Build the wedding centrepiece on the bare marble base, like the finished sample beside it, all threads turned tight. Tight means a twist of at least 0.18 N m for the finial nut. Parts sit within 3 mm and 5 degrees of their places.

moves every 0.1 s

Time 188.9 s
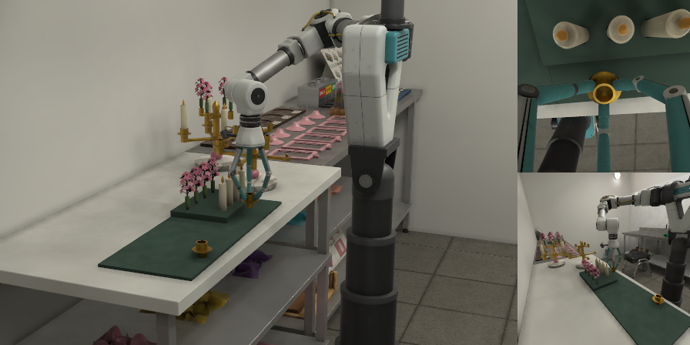C515 R492664797500600500584500555024t500481699i517510699m486509699e552551849

R520466547500519500500
R522466552500521500500t500507498e560488509
R523465553500520500500i490495497m509494497
R523465555501519500500
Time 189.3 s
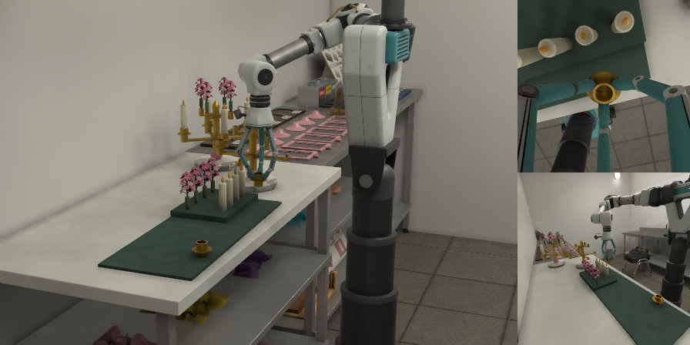C515 R498655812499600500593501537024t500481699i517509699m486508699e572547853

R523466555501519499500
R523466555501519499500
R523466555500519499500
R524466555500518500500
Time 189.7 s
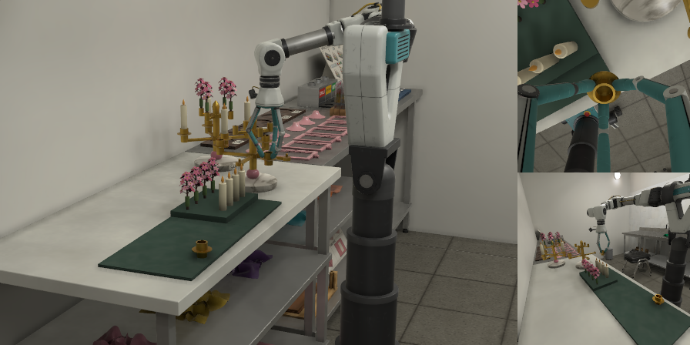C515 R506642834499600500599501513024t500481699i517510699m485508699e590547853

R524467556500519500500
R524470556501520500500
R523476554501522499500
R521484549501522499500
